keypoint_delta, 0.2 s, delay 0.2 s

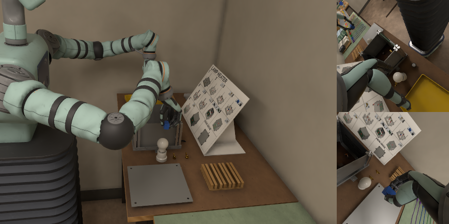R 32 506 887, -25 97 -5, 95 26 19, 12, tips 13 28 104, 19 53 105, 5 52 104. L -70 516 1305, -8 91 40, -18 -41 90, 81, tips 12 11 103, 18 -90 104, 3 -90 105. Base. Camera 708, 4 46 89, 100 -8 0

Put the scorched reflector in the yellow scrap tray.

R500500500510503503488497499t501518493i499489496m499490496 L521501458503507486498494514t500485501i500513501m500511500 B500500500
